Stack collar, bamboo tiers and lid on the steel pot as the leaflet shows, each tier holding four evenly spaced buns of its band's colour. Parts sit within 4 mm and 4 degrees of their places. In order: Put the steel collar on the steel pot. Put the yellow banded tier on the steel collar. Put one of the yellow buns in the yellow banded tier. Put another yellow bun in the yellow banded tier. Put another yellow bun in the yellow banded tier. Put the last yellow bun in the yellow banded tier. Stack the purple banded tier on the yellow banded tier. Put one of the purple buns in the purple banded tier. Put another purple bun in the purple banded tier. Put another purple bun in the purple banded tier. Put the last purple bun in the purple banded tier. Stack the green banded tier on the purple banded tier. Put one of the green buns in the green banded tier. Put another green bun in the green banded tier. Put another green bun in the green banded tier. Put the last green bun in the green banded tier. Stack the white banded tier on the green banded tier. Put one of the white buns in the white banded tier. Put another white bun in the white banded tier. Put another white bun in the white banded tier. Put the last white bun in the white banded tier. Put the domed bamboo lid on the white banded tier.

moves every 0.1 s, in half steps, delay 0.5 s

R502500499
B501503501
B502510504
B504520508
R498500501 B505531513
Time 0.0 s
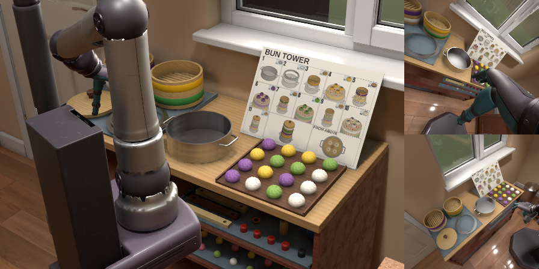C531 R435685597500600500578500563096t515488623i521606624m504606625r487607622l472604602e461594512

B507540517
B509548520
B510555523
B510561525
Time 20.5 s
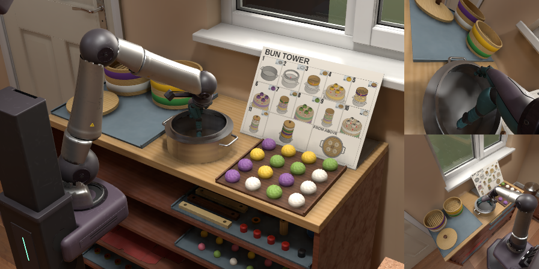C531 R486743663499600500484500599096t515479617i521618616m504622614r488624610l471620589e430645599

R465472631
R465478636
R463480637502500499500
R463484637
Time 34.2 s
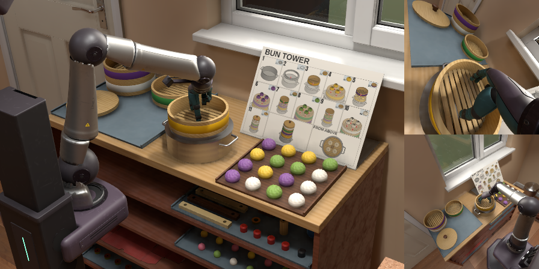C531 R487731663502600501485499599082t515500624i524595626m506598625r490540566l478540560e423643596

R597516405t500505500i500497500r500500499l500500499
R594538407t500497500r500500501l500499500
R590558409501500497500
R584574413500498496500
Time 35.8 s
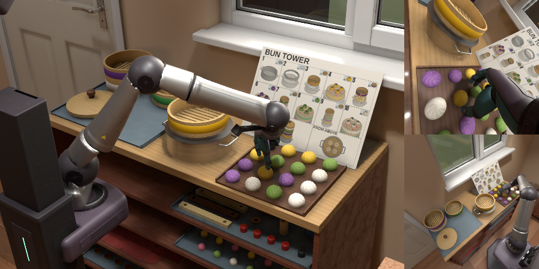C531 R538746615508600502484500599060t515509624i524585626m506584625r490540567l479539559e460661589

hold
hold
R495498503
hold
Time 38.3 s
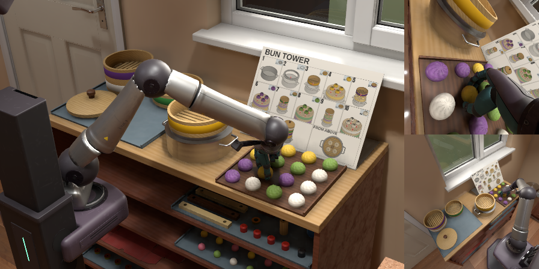C531 R537756615509600502484500599040t515519624i524573625m506574625r490540564l479539557e463663589

R414400559t500506499i500497499m500496499r500501498l500500499
R411404563
R408408565501500502500
R405416568
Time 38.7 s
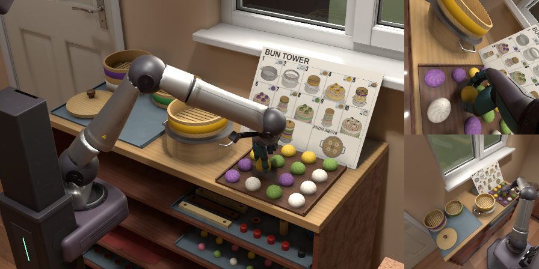C531 R535748616509600502484500599039t515519624i524572625m506573625r490540561l479540555e458659590

R400430574
R394448580
R389472584
R388490586
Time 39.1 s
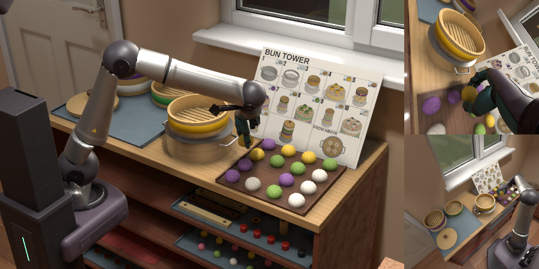C531 R523733625510600502484500599038t515519624i524572625m506572625r490541560l479540554e442649592

R388502585
R388510583
R401512573
R419512560
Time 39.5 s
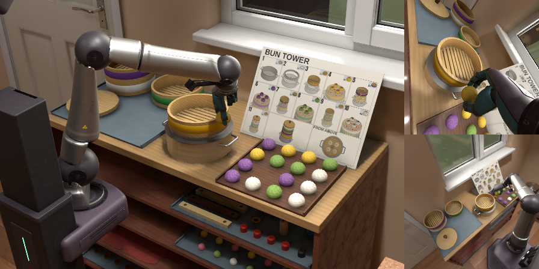C531 R505719639509600502484500599037t515519624i524571625m506572625r490541559l479540554e426643593

R449508536
hold
R493500504
hold
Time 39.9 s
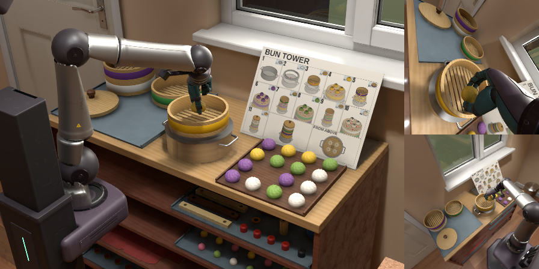C531 R486718654509600502484500599037t515520624i524571625m506572625r490541559l479540554e413641592

hold
hold
hold
hold
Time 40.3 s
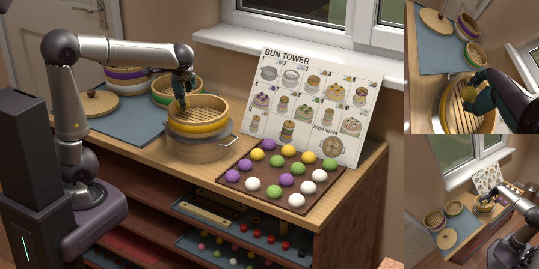C531 R475720662509600502484500599037t515520624i524571625m506571625r490541559l479540554e408641590

R502500496
hold
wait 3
R499524498
R498550497
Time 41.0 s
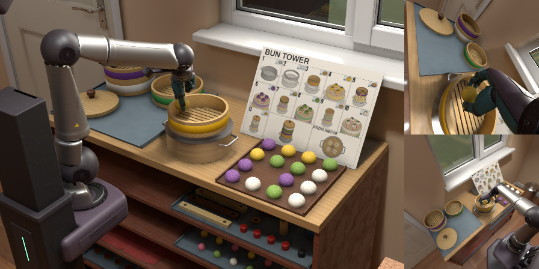C531 R475720662509600502484500599036t515520624i524571625m506571625r490541559l479540554e408641590

R496566498
R499564498
R499550498
R499536498
R499518498
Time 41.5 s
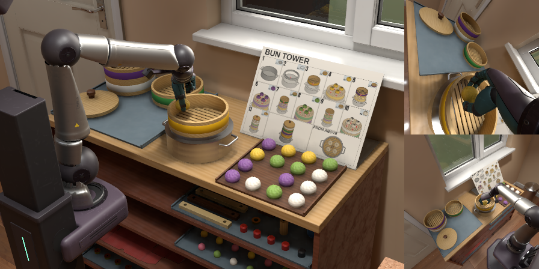C531 R476722662509600502484500599036t515520624i524571625m506571625r490541559l479540554e408641590

hold
hold
hold
R499498498t501503500i500499500m500499500
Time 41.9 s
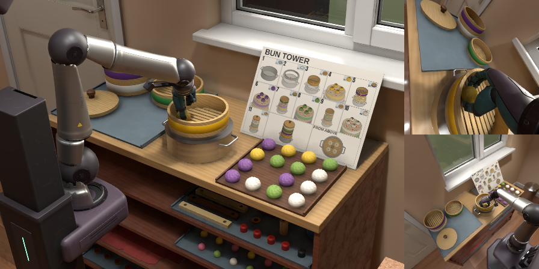C531 R475732661509600502484500599036t515520624i524571625m506571625r490541559l479540554e412641592

R499496498t501500500i500499500m500499500
R499494498t500498500i500502500m500502500
R499488498t500496500i500504500m500504500
R501476497t499490500i500512500m500512500r500500502l500500502
R505462497r500499504
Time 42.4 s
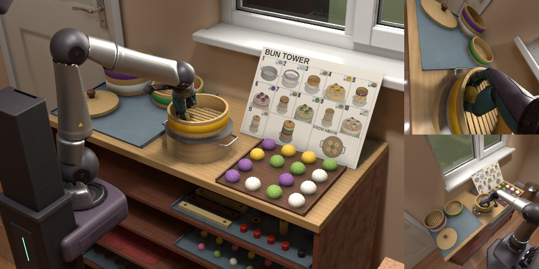C531 R475734661509600502484500599036t515520624i524571625m506571625r490541559l479540554e413641592

R528454496t500494500r500499504
R553450492t500498500r500499504l500500502
R584454486
R604458480r500500502l500500502
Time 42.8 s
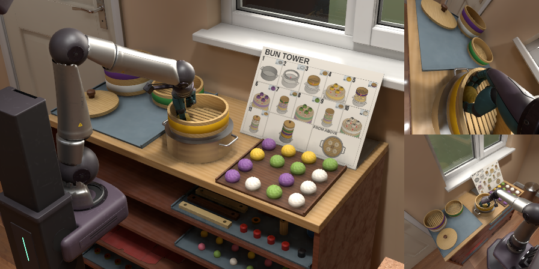C531 R475733661509600502484499599040t516518624i524573625m506573625r490541559l479540554e413641592

R619464475r500500502l500500502
R629470472i500501500
R633482470l501499502
R636494468
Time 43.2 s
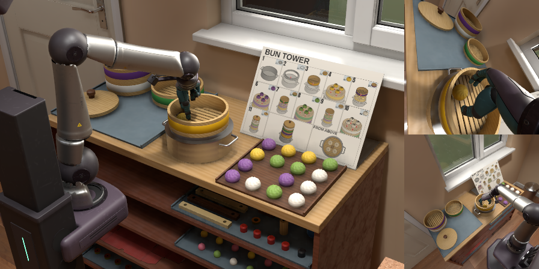C531 R481725661509600502484499599059t515509624i524583625m506584625r490540564l478540556e412641592

R632512468
R630528469
R624546468
R620560468
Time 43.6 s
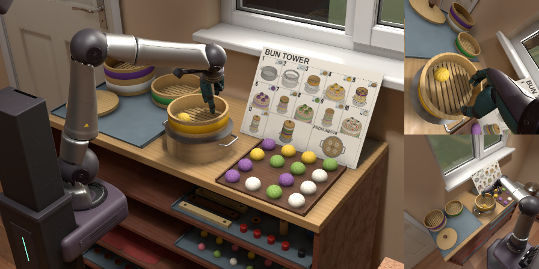C531 R501719657509600502484499599060t515509624i524584625m506584625r490540566l478540559e425643596

R614570469
R609576472
R601576474
R594574476499500498500
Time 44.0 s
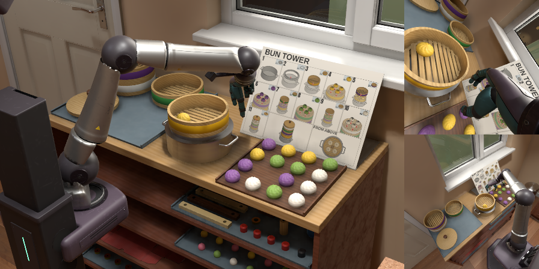C531 R524722652508600502484499599060t515509624i524584625m506584625r490540566l479539560e443650599

R581566476
R565556481
R540536489
R518516494
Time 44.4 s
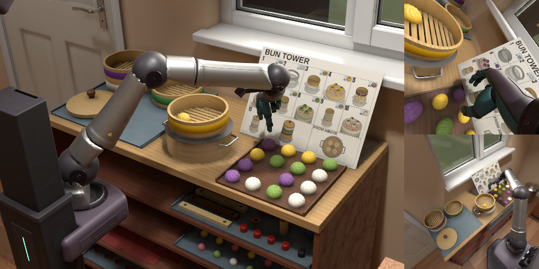C531 R543734647508600502484499599060t515509624i524584625m506584625r490540566l479539560e461662600

hold
hold
hold
hold
